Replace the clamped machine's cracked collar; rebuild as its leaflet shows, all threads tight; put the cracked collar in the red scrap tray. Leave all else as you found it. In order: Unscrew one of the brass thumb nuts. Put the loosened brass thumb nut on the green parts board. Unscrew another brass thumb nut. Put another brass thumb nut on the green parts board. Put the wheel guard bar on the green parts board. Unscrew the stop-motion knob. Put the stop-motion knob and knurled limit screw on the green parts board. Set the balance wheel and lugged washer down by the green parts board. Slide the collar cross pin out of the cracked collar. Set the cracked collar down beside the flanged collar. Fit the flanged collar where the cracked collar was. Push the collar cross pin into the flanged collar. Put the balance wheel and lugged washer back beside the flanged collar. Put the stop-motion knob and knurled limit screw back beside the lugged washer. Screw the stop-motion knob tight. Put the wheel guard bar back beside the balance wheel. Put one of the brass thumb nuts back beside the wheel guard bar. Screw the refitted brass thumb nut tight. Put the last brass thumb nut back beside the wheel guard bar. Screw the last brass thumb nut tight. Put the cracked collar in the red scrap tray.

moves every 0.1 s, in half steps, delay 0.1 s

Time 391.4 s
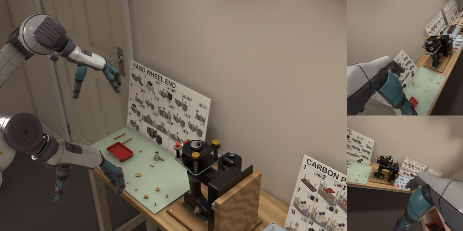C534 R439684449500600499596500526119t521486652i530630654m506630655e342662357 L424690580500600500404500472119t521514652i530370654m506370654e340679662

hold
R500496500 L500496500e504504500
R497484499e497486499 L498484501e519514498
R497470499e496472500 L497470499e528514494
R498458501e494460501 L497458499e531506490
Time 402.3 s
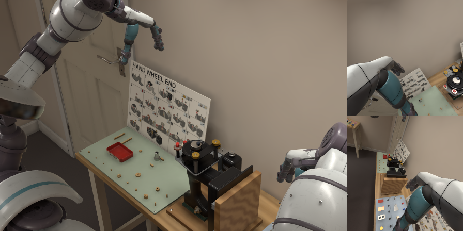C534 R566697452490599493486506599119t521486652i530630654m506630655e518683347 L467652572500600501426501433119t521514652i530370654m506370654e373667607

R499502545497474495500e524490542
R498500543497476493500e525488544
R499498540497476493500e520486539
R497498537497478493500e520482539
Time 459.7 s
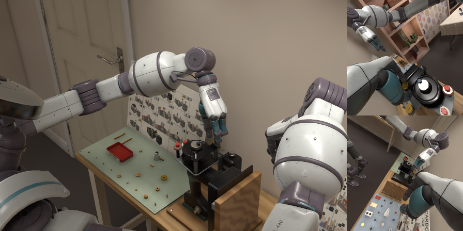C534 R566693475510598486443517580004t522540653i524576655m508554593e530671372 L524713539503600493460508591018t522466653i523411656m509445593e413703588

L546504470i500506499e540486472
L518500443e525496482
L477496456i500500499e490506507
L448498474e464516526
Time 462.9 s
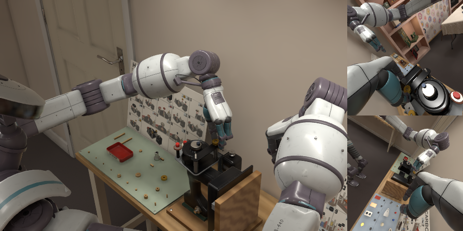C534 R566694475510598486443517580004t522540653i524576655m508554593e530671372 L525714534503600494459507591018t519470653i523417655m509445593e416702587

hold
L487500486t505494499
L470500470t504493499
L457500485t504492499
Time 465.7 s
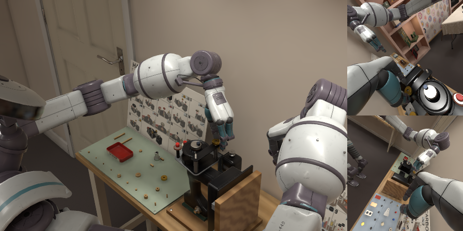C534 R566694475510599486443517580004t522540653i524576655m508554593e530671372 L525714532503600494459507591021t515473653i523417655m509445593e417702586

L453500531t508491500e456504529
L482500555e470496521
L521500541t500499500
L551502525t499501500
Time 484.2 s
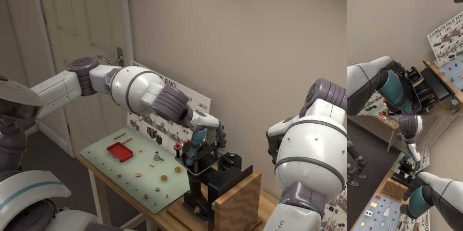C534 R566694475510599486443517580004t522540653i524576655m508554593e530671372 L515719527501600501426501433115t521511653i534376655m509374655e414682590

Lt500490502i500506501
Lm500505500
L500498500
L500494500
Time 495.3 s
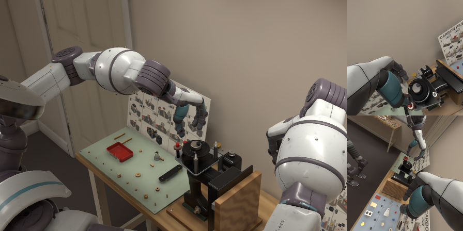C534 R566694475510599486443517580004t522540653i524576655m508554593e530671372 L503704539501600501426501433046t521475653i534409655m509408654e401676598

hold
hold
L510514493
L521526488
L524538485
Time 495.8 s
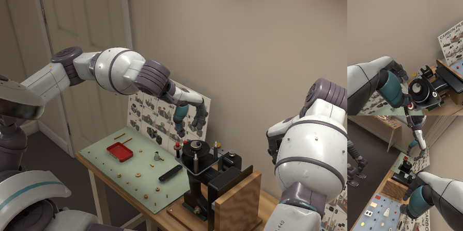C534 R566694475510599486443517580004t522540653i524576655m508554593e530671372 L504705539501600501426501433046t521475653i534409655m509408654e401676598

L521538488
L514536491
L507530497e502512499
L500524500e498508501
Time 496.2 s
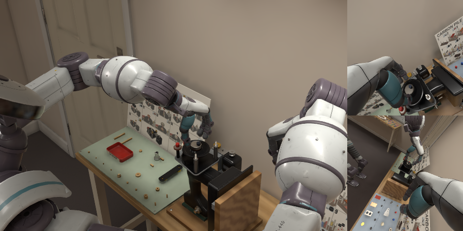C534 R566694475510599486443517580004t522540653i524576655m508554593e530671372 L508712536501600501426501433046t521475653i534409655m509408654e405681596

L498518501e496506502
hold
L502502499
hold
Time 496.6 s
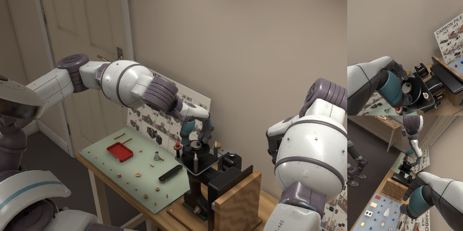C534 R566694475510599486443517580004t522540653i524576655m508554593e530671372 L508716536501600501426501433046t521475653i534409655m509408654e405682596

hold
L500500500
L500504500
L500506500
L500508500
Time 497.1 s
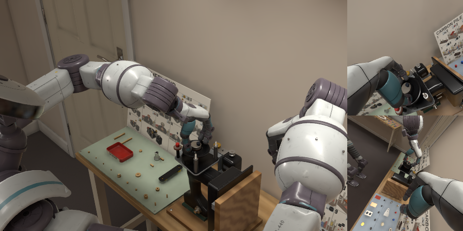C534 R566694475510599486443517580004t522540653i524576655m508554593e530671372 L508717536501600501426501433046t521475653i534409655m509408654e405682596

L500508500
L500500500
hold
hold
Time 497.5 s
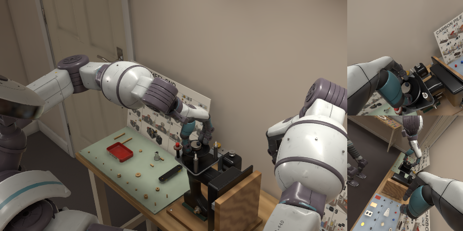C534 R566694475510599486443517580004t522540653i524576655m508554593e530671372 L508717536501600501426501433046t521475653i534409655m509408654e405683596

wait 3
L500500500
L500498500t500498500i500502500m500501500
Lt500495500i500505500m500505500
Lt500495500i500505500
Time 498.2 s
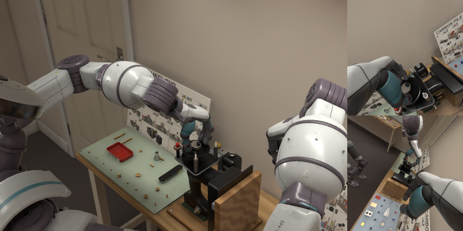C534 R566694475510599486443517580004t522540653i524576655m508554593e530671372 L508717536501600501426501433044t521474653i534410655m509409654e405683596

Lt500495500i500505500m500505500
Lt500496500i500505500m500505500
Lt500501500i500505500m500505500
Li500505500m500505500
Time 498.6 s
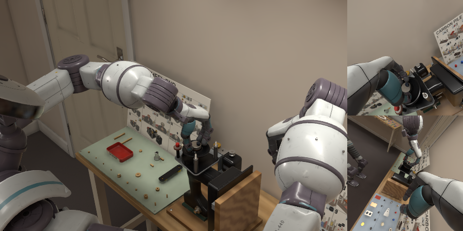C534 R566694475510599486443517580004t522540653i524576655m508554593e530671372 L508717536501600501426501433033t521470654i534417655m509416654e405683596

Li500506500m500505500
Li500501500m500505500
Lm500505500
Lt500498500i500502500m501500500
Lt501483496i499510497m500506497
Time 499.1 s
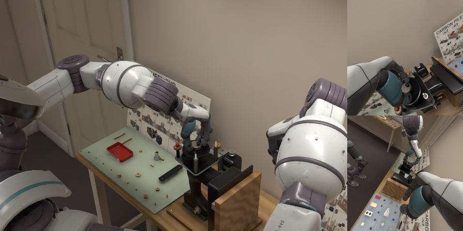C534 R566694475510599486443517580004t522540653i524576655m508554593e530671372 L508717536501600501426501433030t521471653i534420655m509422655e405683596

Lt503469491i498517495m499513494
Lt503469490i497517494m499514493
Lt504469491i497517495m499515494
Lm499514494
Li497517494
hold
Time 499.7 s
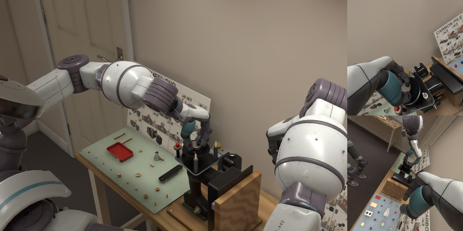C534 R566694475510599486443517580004t522540653i524576655m508554593e530671372 L508717536501600501426501433024t521468653i534422655m509423654e405683596

Lt504468489i497518493m499515493
L500500500500498500500t505461486i496521492m499518492
L500500500500490500500t506458483i496523491m499519491
L500500500500480500500t506462485i496521492m499517492
L498500501500476500500t507458483i496523491m499519491e517476490
L498500501501476502500e515452491
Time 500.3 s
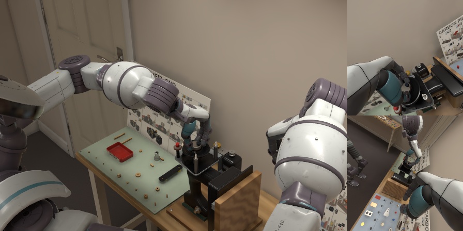C534 R566694475510598486443517580004t522540653i524576655m508554593e530671372 L508717536501600501430501428024t519467653i534423655m509423654e407683595

L498500501501474502500t510458484m499520491e518440487
L498500501501474502500e516444488
L496500502500474500500e516448486
L495500504500474500500t513458484m499522490e515448484
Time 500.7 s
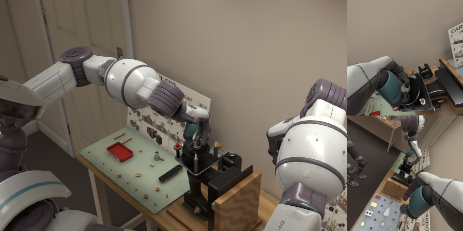C534 R566694475510599486443517580004t522540653i524576655m508554593e530671372 L508717536501600501443501418024t516467653i534424654m508422654e410673593

L495500503501472502500e518444481
L496500502501472502500e518440478
L496500502501474502500t514458483e518446478
Re499500498 L498500501501474502500e516446477
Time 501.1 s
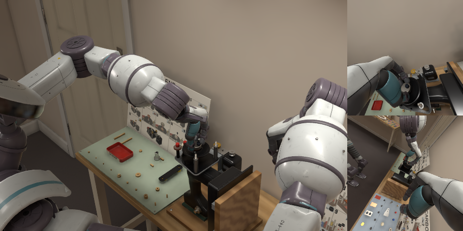C534 R566694475510599486443517580004t522540653i524576655m508554593e530671372 L508717536501600501459501409023t515467652i534424654m509423654e413662590

L498500501501474502500t516458483e515444475
L498500501500472500500e516446473
L498500501500472500500e519450469
L498500501501476502500e515450471
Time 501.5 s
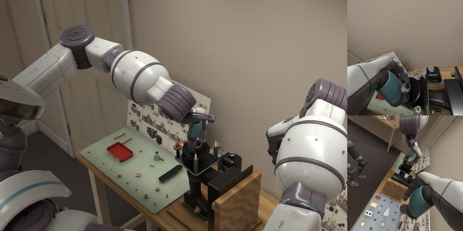C534 R566694475510598486443517580004t522540653i524576655m508554593e530671372 L508717536501600501475501403023t516467652i534423655m509423654e416651585

L500500500501484502500t516458483i496523491m499519491
hold
hold
hold
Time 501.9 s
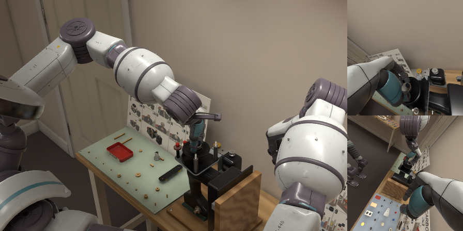C534 R566694475510599486443517580004t522540653i524576655m508554593e530671372 L508717536500600502486502401023t519467653i535423655m509424654e418645581

L502500499i494525490
hold
hold
hold
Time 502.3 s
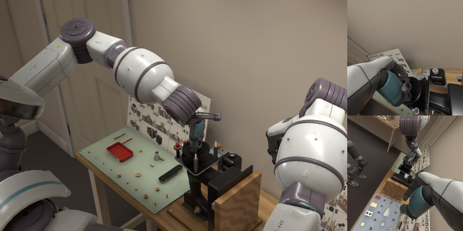C534 R566694475510598486443517580004t522540653i524576655m508554593e530671372 L507717536500600502487502401023t522467653i535422655m509425654e418645581

Lt509463486i495522491m499514493
Lt503484496i498510497m500506497
Lt499500500i501500500m500499500
Lt499501500i501500500
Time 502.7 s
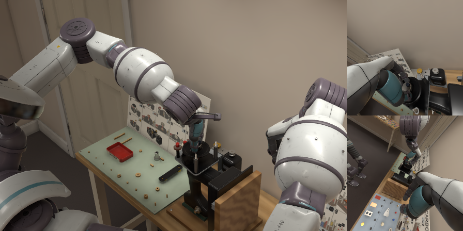C534 R566694475510598486443517580004t522540653i524576655m508554593e530671372 L507717536500600502487502401024t523468653i534421655m508425654e418645581

hold
Lt500500499i499500500m500500499
Lt500501500i499498500m500498500
Lt500504500i499493500m500493500
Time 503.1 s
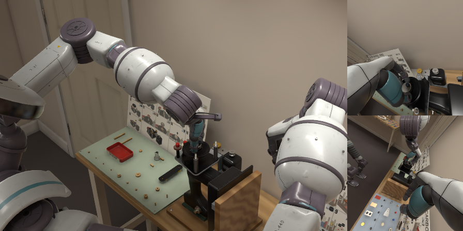C534 R566694475510598486443517580004t522540653i524576655m508554593e530671372 L507717536500600502487502401029t522470653i535420655m508423654e418645581

Lt500507500i499490499m501488500
Lt500503500i499493499m501489500
Lt500499500i499498499m500495500
Li500501500
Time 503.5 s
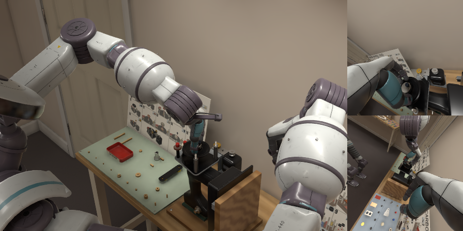C534 R566694475510599486443517580004t522540653i524576655m508554593e530671372 L508717536500600502487502401044t522475653i534411654m509410654e418645581

Lt499498500m500502500
Le500490496
L504498498e500478491
L524496495e513470476
L549498491e527478468
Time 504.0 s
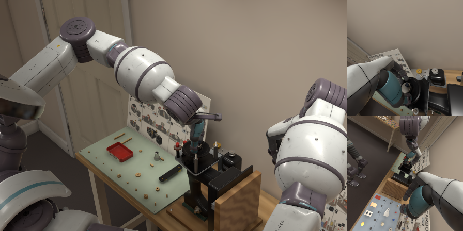C534 R566694475510598486443517580004t522540653i524576655m508554593e530671372 L508717536500600502487502401040t521473653i534412655m509412654e418643580

L542500481e531490468
L517500470
L478500482
L449498504
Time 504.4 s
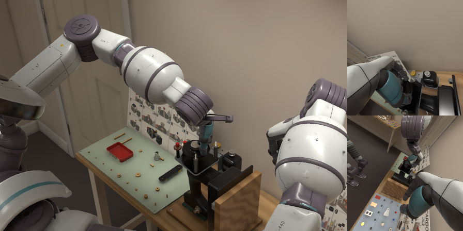C534 R567694475510599486443517580004t522540653i524576655m508554593e530671372 L515717532500600502487502401040t521473653i534412655m509412654e423640574

L430500511e456468523
L426500506m498507499e452452516
L453498526i499502500e457464516
L486500555i498506499m500501500e460494528
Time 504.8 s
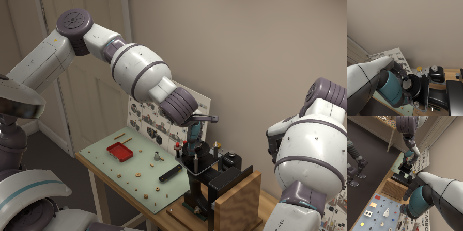C534 R566694476510599486443517580004t522540653i524576655m508554593e530671372 L505716534501600502486502401043t521473653i535408655m509411654e416634578

L526500545m501499500e490506511
L549502506i500501500e527508483
L567502487i500499500m500499500e546510470
L573500495t506497500e544512471
